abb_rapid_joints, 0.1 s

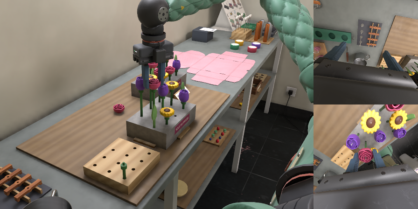R joints 131 35 -107 119 -57 82 -78, 584 -46 202, 0 0 -100, -43 -90 0, 40. L joints 130 55 -111 92 112 -102 35, 767 418 280, 0 0 -100, 0 -100 0, 110. Torso joints 469. Camera 102 621 565, 51 -72 -47, -82 -58 0
T_ROB_R: MoveAbsJ [131.2,35.0,-107.2,118.9,-57.4,81.9,-78.1], vmax, fine, tool0;
T_ROB_R: g_MoveTo 39.9;
T_ROB_L: MoveAbsJ [130.1,54.9,-111.0,91.6,112.4,-101.8,34.8], vmax, fine, tool0;
T_ROB_L: g_MoveTo 110.0;
Set_torso [469.2];

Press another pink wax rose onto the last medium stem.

T_ROB_R: MoveAbsJ [130.9,35.0,-107.8,119.6,-58.1,81.1,-77.6], vmax, fine, tool0;
T_ROB_R: g_MoveTo 32.1;
